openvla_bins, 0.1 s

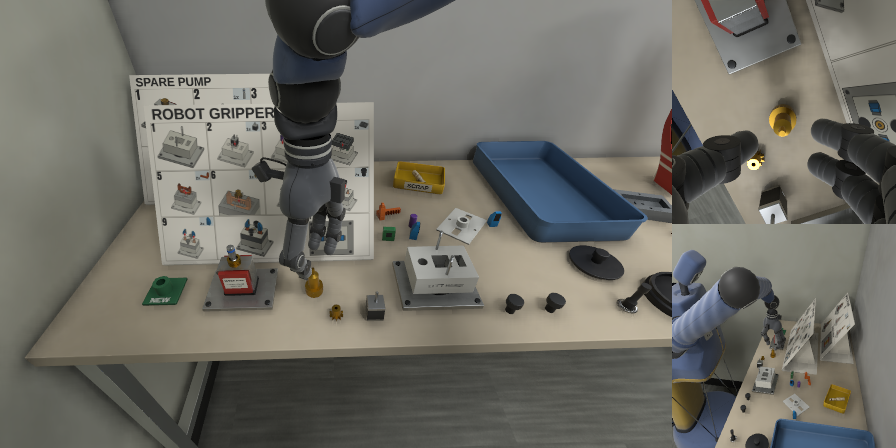R -37 50 517, -1 77 64, 40 -58 71, 41, tips 0 -33 177, 15 31 178, -15 31 178. Camera 462, 0 -77 -64

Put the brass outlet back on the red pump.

128 128 128 128 128 128 69 128 128 128 128 128 128 128 128 128
